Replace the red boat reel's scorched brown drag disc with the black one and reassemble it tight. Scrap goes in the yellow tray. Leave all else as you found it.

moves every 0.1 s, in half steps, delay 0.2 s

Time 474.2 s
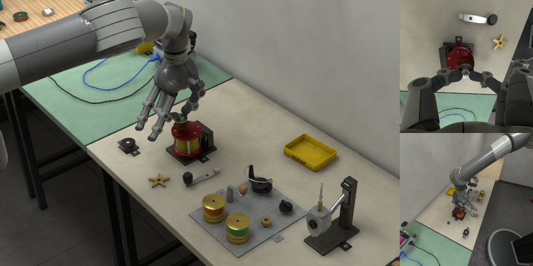C536 R479753616500600500421500439012t500480658i530610669m500515660r470608669e456641529

R500482500t500507496i500501499m500489495r500495503
R500494500t500508496i500499501m500488494r500494503
R500498500i500497502r500494503
Ri500495503
Ri500497502r500496502
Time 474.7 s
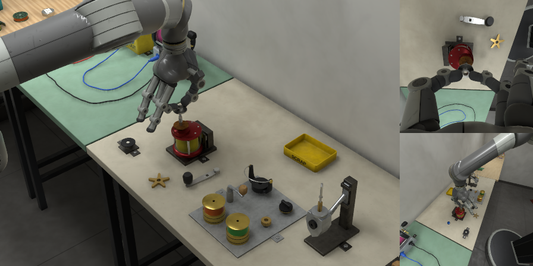C536 R479748616500600500421500438012t500480658i530610669m500515660r470599674e456639528

R495498498i500497502
R484496494i500497502
R465502485i500498501
R444518477
R431538472e500492485
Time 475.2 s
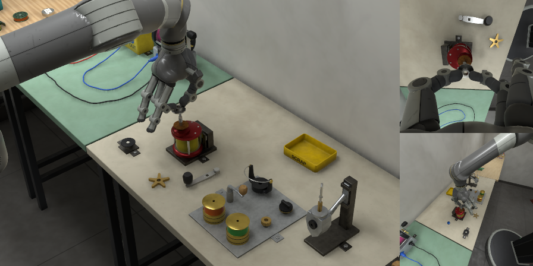C536 R476748615500600500421500439012t500480658i530605672m500515660r470595676e455637527

R427558469i500498501r500499500e504506489
R430572470e505516498
R433578473e507526506
R442582478i500497501e509536511
R452588482e511542515
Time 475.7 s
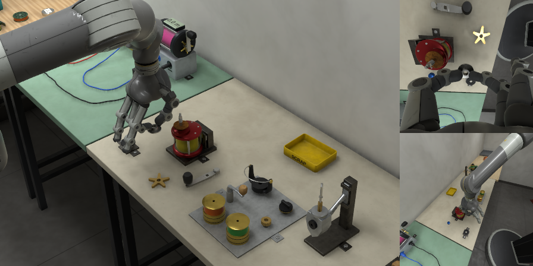C536 R456765606500600500421500439012t500480658i530603673m500515660r470594676e456639525

R465582485i500497501e510546517
R478568490i500496502e508544514
R489546494e505532511
R495524498i500496502e502518505
R500510500
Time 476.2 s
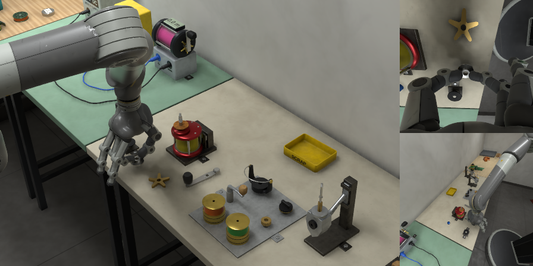C536 R447785602500600500421500439012t500480658i530597675m500515660r470594676e458650529

hold
hold
hold
Rt500504498m500494497
R500498500t500500499m500499500
Rt500498500m500502500
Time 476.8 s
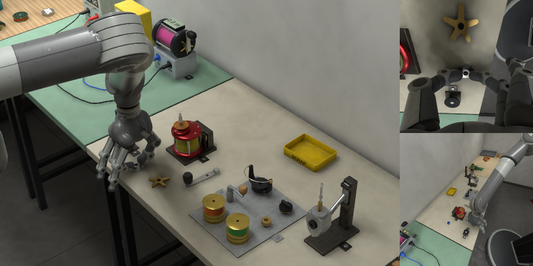C536 R447786602500600500421500439012t500480658i530595676m500515660r470594676e458651529

Rt500497500m500503500
R500492500t500496500i500502499m500506500r500502499
R503480501t500488500i500515491m500513500r500515492
R509460505t500487501i500519489m500514500r500520489
R518440507i500519488r500520488e494464487
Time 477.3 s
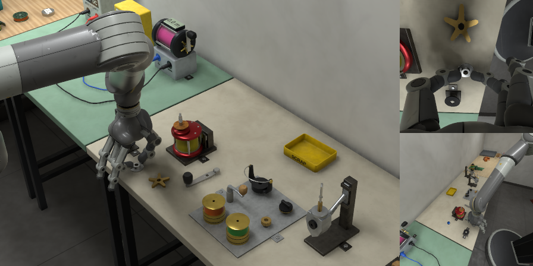C536 R448784603500600500421500439024t500475658i530599674m500522660r470599674e458649529

R532424512i500515489r500516489e493462484
R542416516t500498500i500511492r500510492e490458483
R547412521t500499499r500506495e488458488
R551412521i500504497r500502498e490464491
R556418523r500504496e491472495
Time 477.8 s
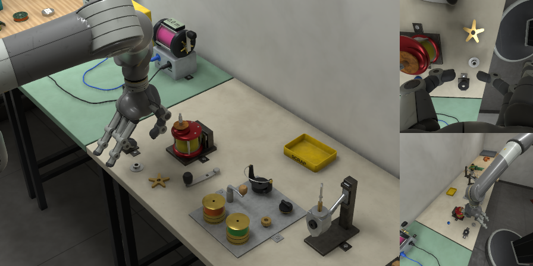C536 R457763606500600500421500439044t500465658i530623658m500532661r470621660e456638525

R562428525r500503497e493482503
R565454528r500504496e499502512
R565484528e506524519
R551528521
R537562514
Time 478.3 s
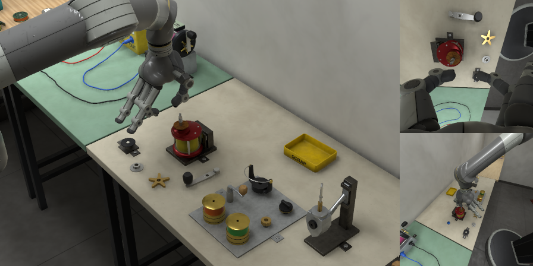C536 R474747614499600500421500438044t500465658i530625657m500532661r470622660e455636526

R519570509
R508560503
R502540499
R500520500
hold
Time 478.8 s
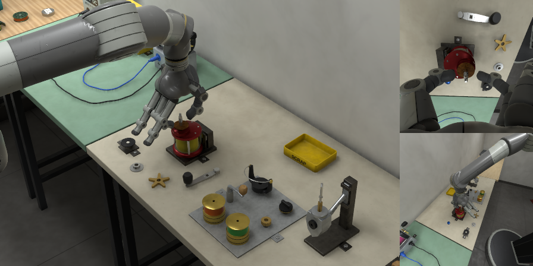C536 R479762616499600500421499438044t500465658i530625657m500532661r470622660e457647531

hold
hold
Rt500506500m500495499r500503497
Rt500507500
Rm500495500
Rt500504500m500495500
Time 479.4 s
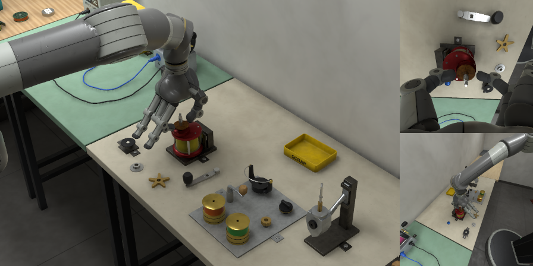C536 R479763616500600500421500439037t500469658i530625657m500529660r470621660e457647531

Rt500499500m500499500
Rt500501499i500498502m500495498r500502498
Rt500504497i500494505m500492496r500497502
Rt500504498i500491508m500494497r500494505
Rt500502499m500497499
Ri500495504
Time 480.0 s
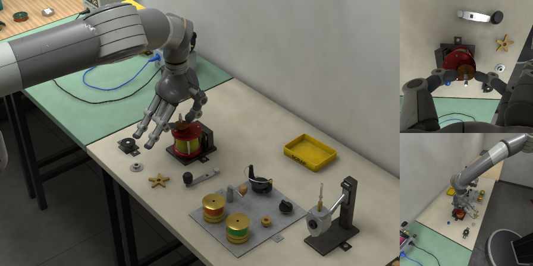C536 R479763616500600500421500439033t500470658i530619662m500526659r470615665e457647531

R500498500i500498501r500502498
R500496500
R500494500i500499501
R500490500i500496502e500498496
R500484500i500497502e500496496
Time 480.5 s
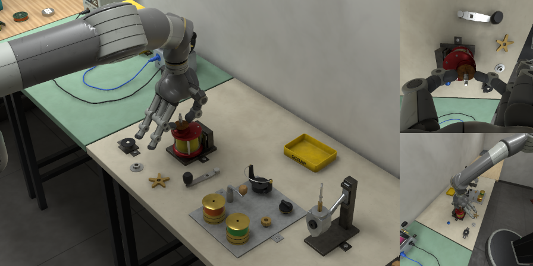C536 R479762616500600500421500439033t500470658i530614665m500526660r470612667e457647531

R500476500i500499500e498486495
R500468500i500499500e497482493
R500464500
R500466500
R500470500
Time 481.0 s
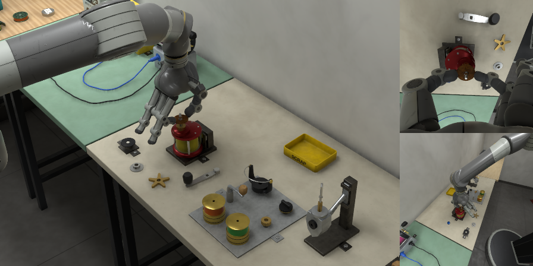C536 R479756616500600500421500438033t500470658i530611667m500527660r470611668e457643529

R498476501
R498486501
R500496500
hold
hold
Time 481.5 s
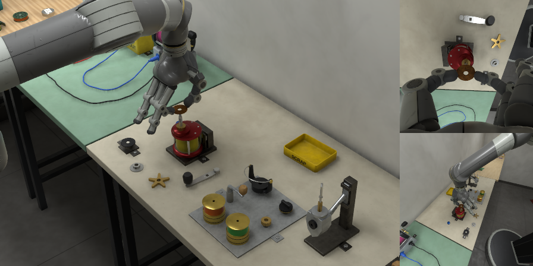C536 R479750616500600500421500439033t500470658i530610668m500526660r470611668e456640529

R514498498
R534498498501496497500
R561496495501486493500
R584496491504476489500e511528484
R596496490506466484500e513536475
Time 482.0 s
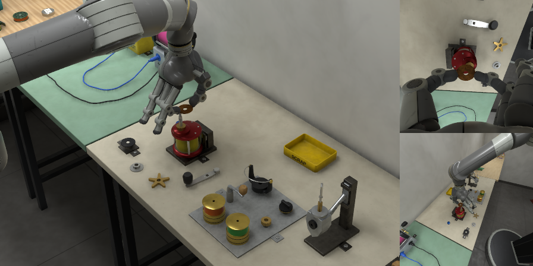C536 R486749615502600501424502435033t500470658i530610668m500527660r470611668e456641529

R600500488505458478500
R601502490504452474500
R602502492503452472500
R603506491502452471500
R603510489500452471500e508542479
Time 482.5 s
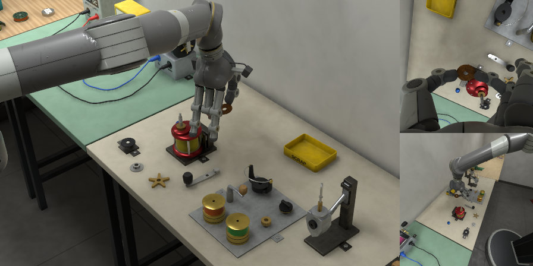C536 R514749613519598509458516411033t500470658i530610668m500527660r470611668e459651523

R601514490498454470500e508550483
R601520490494456468500
R600528493493456466500
R595534493492456466500
R589546493490456467500
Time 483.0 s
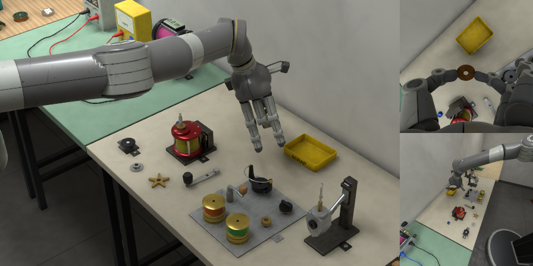C536 R546755610541589519510516402033t500470658i530610668m500527660r470611668e461664521

R580558493489460465500
R564572496491468471500
R547578497495476478500
R528574499496488486500
R513562501499496492500
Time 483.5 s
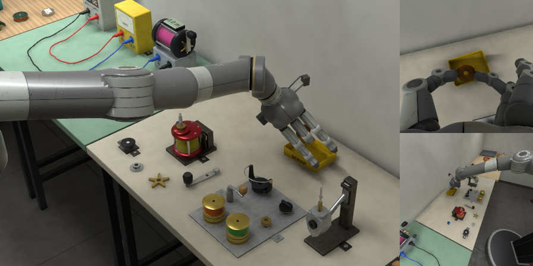C536 R563771609553581526541502409033t500470658i530610668m500527660r470611668e460681526

R504540505
R501522502
R500510500
hold
hold
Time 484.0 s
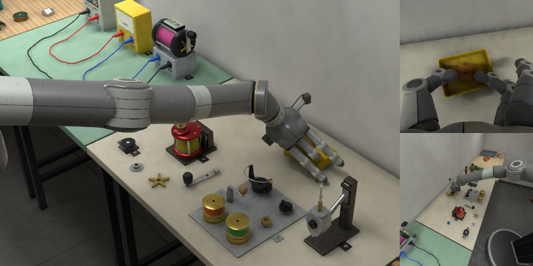C536 R565781608556579526542500409033t500470658i530610668m500527660r470611668e458688531

hold
R500498500t500501499m500499499r500503498
Rt500501500m500499500r500501500
R500498500t500498500m500502500
R500496500t500497500m500503500
R498490501t500495500m500505500
R496480502i500506496r500506496e506494489
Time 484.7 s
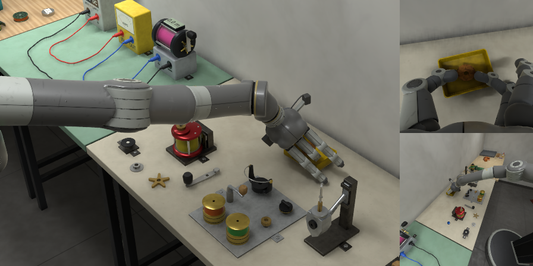C536 R565781609556579526542500409035t500469658i530610668m500527660r470611668e458688531

R492458501i500510494r500509493
R486436502501502502500i500510493r500510492
R469420503503508507500i500508494m500501500r500507494
R450414507506512513500i500505496r500505496
R436420509507518516500i500503497
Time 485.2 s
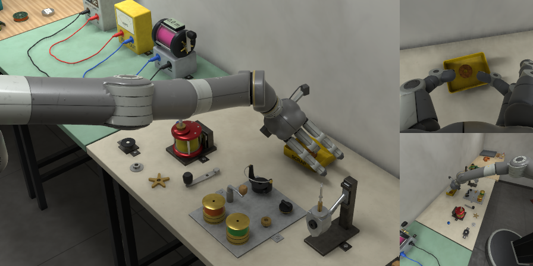C536 R563770609556579526541501409043t500465657i530620661m500532660r470621661e460678524

R422432513509524520500
R411446516508526523500i500501499e498440481
R404454516507526525500r500501499e496448486
R402464515507528525500i500503497r500502498e495450494
R399472514506530524500i500504496e494450501
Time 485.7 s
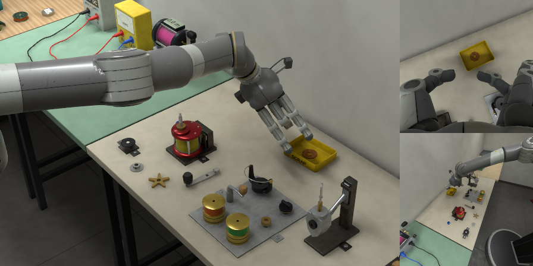C536 R542751612547586522520513403044t500465657i530621660m500532660r470623659e461659516

R395482516505530522500e492452508
R394488517505528522500e492456512
R394492519503528523500e491462515
R394496517503530523500e493470518
R392502517501532522500e491470524
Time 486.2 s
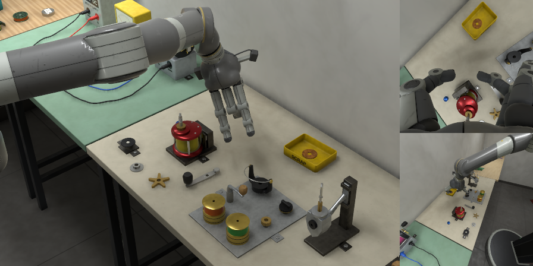C536 R514745615535592516490521403044t500465657i530621660m500532660r470623659e458646517

R394506517501530522500e491472530
R394512517500530520500e491478530
R395514516500532520500
R396520518498532521500
R396526518497532519500e493494543
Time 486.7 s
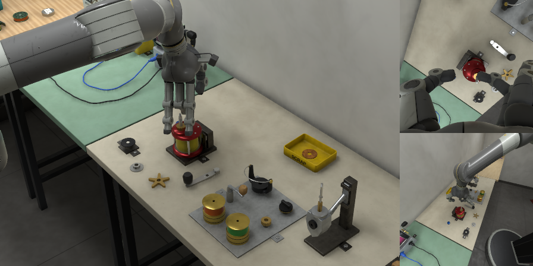C536 R481747620520598509455517413044t500465657i530622660m500532660r470623659e456638524

R400532516497532517500
R404538514497530517500
R410548514497528517500e496516545
R415558511496526515500e498528545
R431566511496520511500e499534542
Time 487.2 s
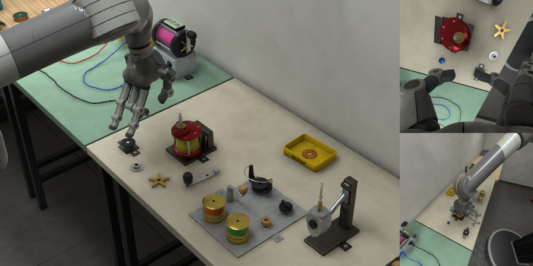C536 R456755623507600503431507428044t500465657i530622660m500532660r470623659e454638536

R446570507497512508500e501540537
R465556505500506504500e502536525
R481538502e502526514
R494520501500500500500
hold
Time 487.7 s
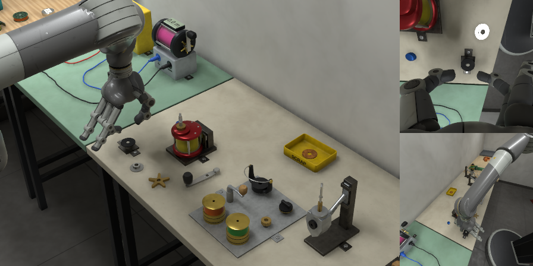C536 R441772625500600500421500439044t500465657i530622660m500532660r470623659e454647545

hold
hold
hold
R497510499
R496522500
R497528499
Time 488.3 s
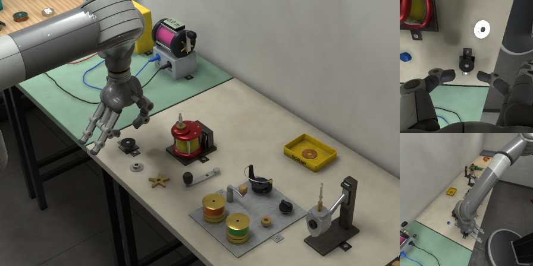C536 R440774625500600500421500438044t500465657i530622660m500532660r470623659e454648546

R500528500
R500528500
R500524500e503520501
R500516500
R500510500
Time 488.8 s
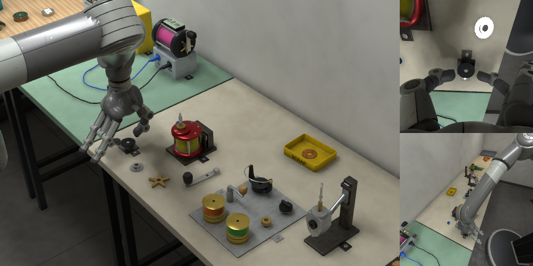C536 R440783625500600500421500438044t500465657i530622660m500532660r470623659e454653548

hold
hold
hold
Rt500506500i500503497m500496500r500502498
Rt500507500m500490500
Rm500494500
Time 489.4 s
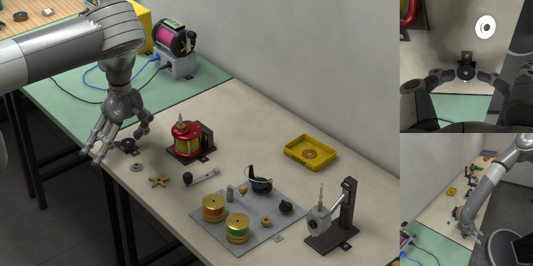C536 R440783625500600500421500438040t500467658i530621660m500530660r470622659e454654548

Rt500504500m500495500
Rt500500499m500498499r500502498
Rt500501499i500501499m500496498r500499500
Ri500499501r500498502
R500498500t500503499i500498501m500495498r500498501
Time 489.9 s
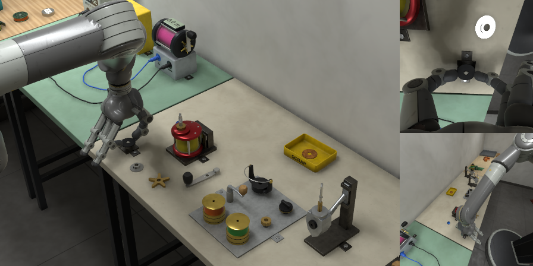C536 R440783625500600500421500438033t500470658i530620661m500526660r470620661e454654548

Ri500499501m500495499r500499500
R500494500i500499501
R502490499i500496503r500502498
R502486499i500498501
R505480498
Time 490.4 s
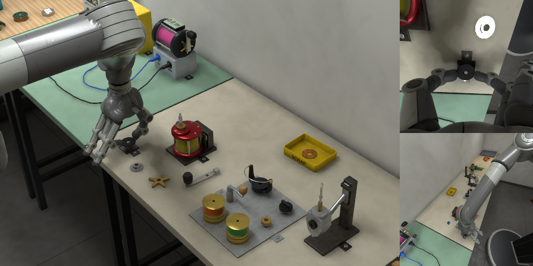C536 R440782625500600500421500438033t500470658i530617664m500526660r470612668e454653548

R520464496i500498501
R535448491i500495503e505470467
R553436485e506470460
R567430483e505468456
R575428482e503468457
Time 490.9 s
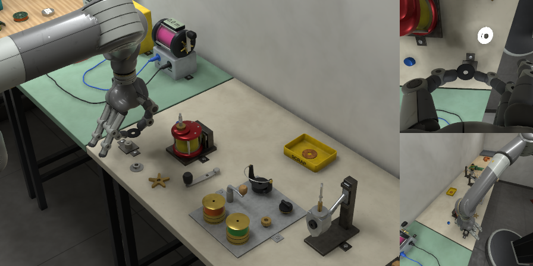C536 R448770623500600500421500438033t500470658i530612667m500526660r470611668e455646541

R577430481e502472455
R581436479e502480464
R581444479e501486469
R571462484e503496477
R562484486e504508485
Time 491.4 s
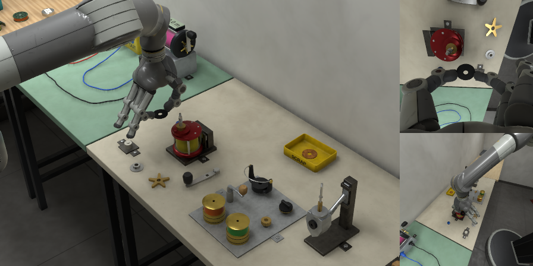C536 R472751617500600500421500438033t500470658i530611667m500526660r470611668e456640530

R538500492
R518506496
R505506498
hold
hold
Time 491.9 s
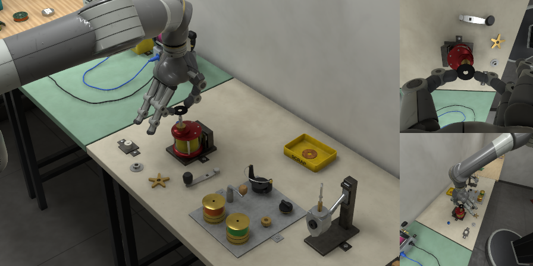C536 R479751616500600500421500438033t500470658i530611667m500526660r470611668e456642528

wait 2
R498504501
R499506503
R499510503
R500512500
R499514498
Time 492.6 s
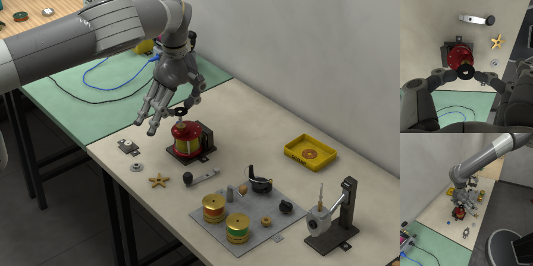C536 R479752616500600500421500438033t500470658i530611667m500526660r470611668e457642529

R500514500
R500518500
R500520500
R500522500
R500524500
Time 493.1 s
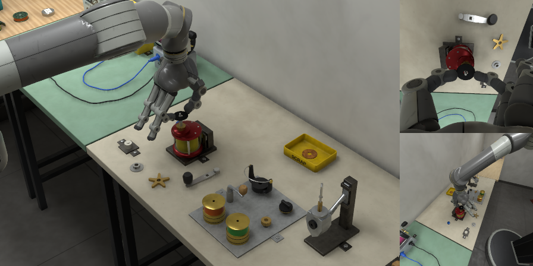C536 R479756616500600500421500438033t500470658i530611667m500526660r470611668e457645530

R500522500
R500518500
R500512500
R500508500
hold
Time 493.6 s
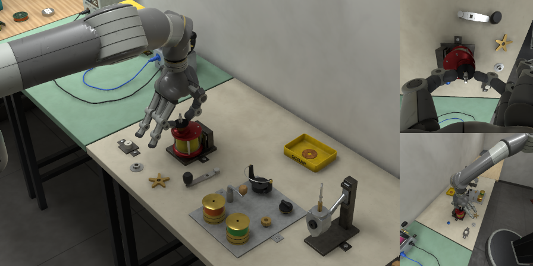C536 R479762616500600500421500438033t500470658i530611667m500526660r470611668e458648531

hold
Rm500496498r500505497
R500498500t500501500m500499500r500502499
Rt500499500m500501500r500499500
R500498500t500497500m500502500
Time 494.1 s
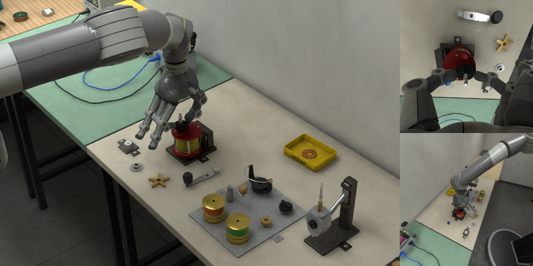C536 R479763616500600500421500438033t500470658i530611667m500526660r470613667e458648531

R499492498t500496500m500504500r500497502
R497482499t500496500i500504497m500506500r500502499e499492494
R497460499i500509494r500508494e497480488
R495440498i500510493r500511491e493466485
R482428493i500508494r500510492
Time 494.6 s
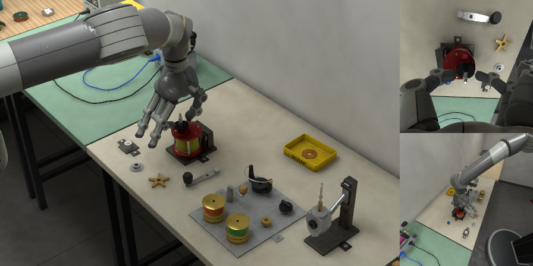C536 R478759616500600500421500438041t500466658i530613666m500531660r470612667e457646529

R466436487i500505496r500507494
R452468480i500504497
R438506475r500501499
R435544472r500504497e502500484
R438568475i500501499e508520494
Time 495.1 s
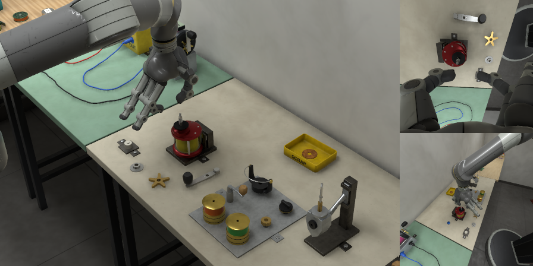C536 R470746612500600500421500438044t500465658i530624657m500533660r470621660e454633524

R444580477r500502498e510528502
R447584480e510532509
R452580480e510534509
R459574481e509536511
R470556487e508532508
